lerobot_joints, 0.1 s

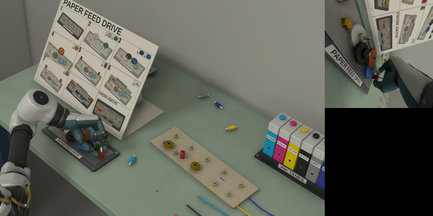R joints 22 12 76 -45 -94 27, 424 -473 34, -54 -46 -70, 64 -77 2, 7, tips 15 32 124, 16 63 126, 6 45 67, -10 40 60, -21 40 54. Torso joints 348. Base. Camera -624 -478 1042, 77 -12 -63, -12 -99 5
{"j1.pos": 21.9, "j2.pos": 12.3, "j3.pos": 76.4, "j4.pos": -45.4, "j5.pos": -94.0, "j6.pos": 26.5, "grip.pos": 8, "thumb_x.pos": 14.7, "thumb_y.pos": 31.5, "thumb_z.pos": 124.3, "index_x.pos": 15.6, "index_y.pos": 63.1, "index_z.pos": 125.7, "middle_x.pos": 6.4, "middle_y.pos": 44.5, "middle_z.pos": 67.4, "ring_x.pos": -10.2, "ring_y.pos": 40.5, "ring_z.pos": 60.2, "little_x.pos": -21.3, "little_y.pos": 39.6, "little_z.pos": 54.5, "t1.pos": 348.1, "forward.pos": 0.0, "left.pos": 0.0, "turn_left.pos": 0.0}

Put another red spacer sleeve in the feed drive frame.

{"j1.pos": 22.0, "j2.pos": 13.8, "j3.pos": 80.9, "j4.pos": -44.0, "j5.pos": -95.7, "j6.pos": 22.8, "grip.pos": 10, "thumb_x.pos": 14.7, "thumb_y.pos": 30.5, "thumb_z.pos": 124.3, "index_x.pos": 15.0, "index_y.pos": 63.4, "index_z.pos": 125.6, "middle_x.pos": 6.4, "middle_y.pos": 44.0, "middle_z.pos": 72.8, "ring_x.pos": -10.3, "ring_y.pos": 40.7, "ring_z.pos": 61.7, "little_x.pos": -21.4, "little_y.pos": 39.2, "little_z.pos": 56.3, "t1.pos": 348.1, "forward.pos": -0.1, "left.pos": -0.2, "turn_left.pos": 0.0}
